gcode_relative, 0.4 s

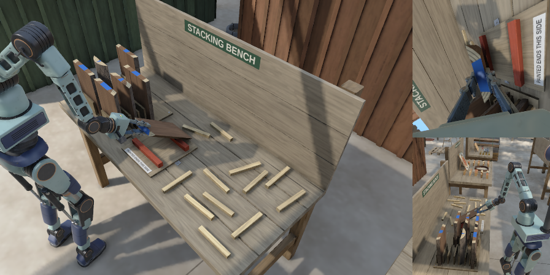R 324 -430 166, 78 -23 -58, -55 17 -81, 23. Base. Camera -470 -1215 1144, 63 36 -69, 51 -86 1

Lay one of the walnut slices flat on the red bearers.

G91 G1 X-30.7 Y8.5 Z-54.5 A-5.1 B-15.7 C0.5 S0.0
